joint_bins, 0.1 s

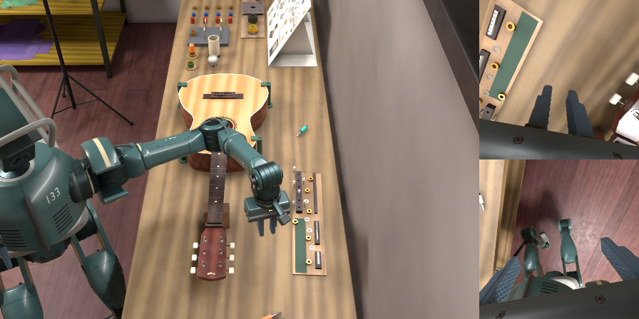R joints 155 34 -111 99 -36 101 -119, 324 -140 1132, 0 0 -100, 0 -100 0, 110. L joints 100 88 -84 92 -89 107 -10, 367 538 910, -1 1 -100, -25 -97 -1, 21. Torso joints 250. Base. Camera 1218 15 2132, -64 34 -69, 48 88 -2

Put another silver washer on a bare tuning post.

128 128 128 128 128 128 128 255 124 121 127 107 124 124 99 49 128 128 128 128
